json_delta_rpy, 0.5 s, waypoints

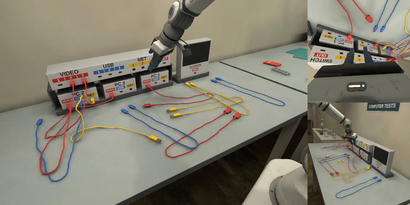R 649 -57 171, 52 13 -84, -25 97 0, 28. Camera 141 381 412, 65 -55 -53, -67 -74 -5

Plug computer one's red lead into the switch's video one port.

{"arm": {"position": {"x": -16.1, "y": 10.6, "z": -19.8}, "rotation": {"roll": 0.1, "pitch": -0.1, "yaw": 21.9}}}
